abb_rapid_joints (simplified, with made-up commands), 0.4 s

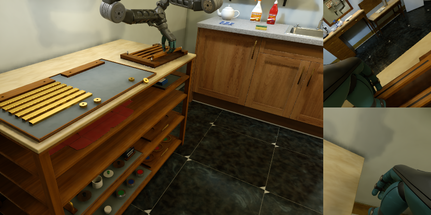R joints -31 16 3 126 11 -58 8, 364 -292 974, 0 0 -100, 100 0 0, 26, tips 15 27 124, 24 67 125, 6 67 125, -10 40 66. L joints 7 3 -83 88 -138 85 92, 35 -117 881, 4 2 -100, 98 20 4, 15, tips 15 -28 125, 22 -58 122, 4 -58 122, -10 -40 66. Torso joints 580. Base. Camera -983 887 1295, 62 -60 -50, -67 -74 5
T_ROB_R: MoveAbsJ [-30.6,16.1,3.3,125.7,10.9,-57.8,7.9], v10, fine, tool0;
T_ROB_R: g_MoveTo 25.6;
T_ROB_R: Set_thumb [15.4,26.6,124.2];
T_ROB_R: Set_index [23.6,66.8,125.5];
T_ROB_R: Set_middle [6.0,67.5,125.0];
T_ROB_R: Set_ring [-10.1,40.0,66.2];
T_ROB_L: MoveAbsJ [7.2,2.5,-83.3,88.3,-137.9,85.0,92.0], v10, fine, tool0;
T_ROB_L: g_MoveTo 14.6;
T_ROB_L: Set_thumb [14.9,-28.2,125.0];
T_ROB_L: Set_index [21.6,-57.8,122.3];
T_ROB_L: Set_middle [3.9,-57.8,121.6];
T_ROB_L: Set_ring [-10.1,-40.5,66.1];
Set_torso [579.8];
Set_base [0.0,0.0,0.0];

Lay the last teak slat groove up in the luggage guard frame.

T_ROB_R: MoveAbsJ [-30.6,16.2,3.3,125.7,10.9,-57.8,7.9], v10, fine, tool0;
T_ROB_R: g_MoveTo 26.0;
T_ROB_R: Set_index [23.7,67.0,125.5];
T_ROB_R: Set_middle [6.0,66.8,125.5];
T_ROB_R: Set_ring [-10.1,39.9,65.6];
T_ROB_L: MoveAbsJ [6.8,2.5,-85.8,88.3,-142.8,83.5,94.4], v30, fine, tool0;
T_ROB_L: g_MoveTo 0.2;
T_ROB_L: Set_thumb [15.0,-33.3,124.0];
T_ROB_L: Set_index [21.6,-54.6,122.2];
T_ROB_L: Set_middle [4.0,-55.5,120.6];
T_ROB_L: Set_ring [-10.1,-40.4,66.2];
Set_base [0.1,-0.1,0.0];
